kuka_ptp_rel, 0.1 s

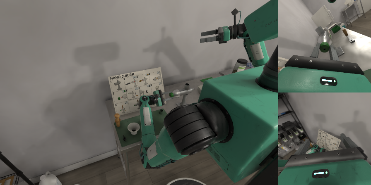R joints 60 48 -20 135 -107 70 25, 503 -151 558, 66 71 -26, 73 -68 0, 110. L joints 18 4 -17 86 -84 74 -125, 563 -42 147, -1 -100 0, -68 1 -74, 33. Torso joints 768. Base. Camera -122 471 796, 74 -29 -60, -37 -93 -1

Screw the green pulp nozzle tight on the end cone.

R: PTP_REL {A1 -0.39, A2 0.47, A3 -4.13, A4 0.56, A5 -0.42, A6 2.00, A7 -1.80}
L: PTP_REL {A1 0.03, A2 0.01, A3 0.00, A4 0.09, A5 -0.02, A6 -0.01, A7 0.12}
L: GRIP(19.8)
